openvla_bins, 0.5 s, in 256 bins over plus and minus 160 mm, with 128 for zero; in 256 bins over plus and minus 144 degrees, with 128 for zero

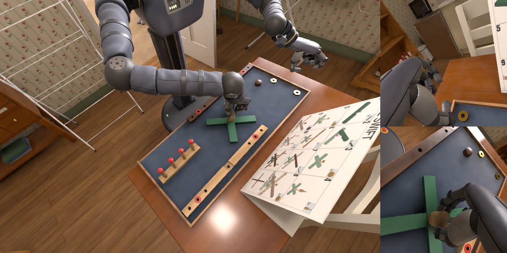R 168 -54 696, -1 68 73, 60 -58 55, 27, tips 14 26 124, 24 67 125, 7 69 125, -10 40 62, -21 39 56. L 458 -217 665, 36 70 61, -88 2 48, 22, tips 16 -21 107, 17 -72 108, 6 -43 74, -10 -40 66, -21 -39 59. Base. Camera 659, -14 -51 -85

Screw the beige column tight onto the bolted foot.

128 128 128 135 152 169 31 128 130 128 128 127 128 127 128 127 128 129 125 127 129 126 128 128 128 128 128 128 58 128 128 128 128 128 128 128 128 128 128 128 128 128 128 128 128 128 128
